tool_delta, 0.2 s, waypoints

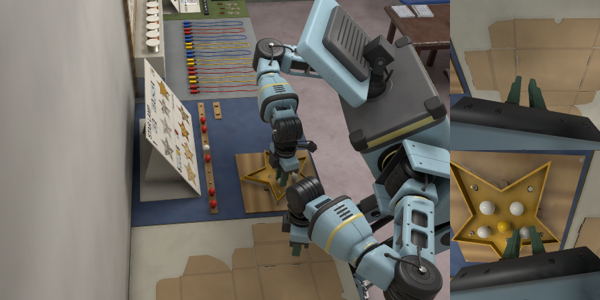R 197 1177 1169, -1 100 0, 36 1 -93, 21. L 206 1110 849, 1 100 0, -13 0 -99, 16. Base. Camera 1222, 1 67 74, 100 -1 0

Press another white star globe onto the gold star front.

R500500500499499500508 L499501500500499500500 B500499500
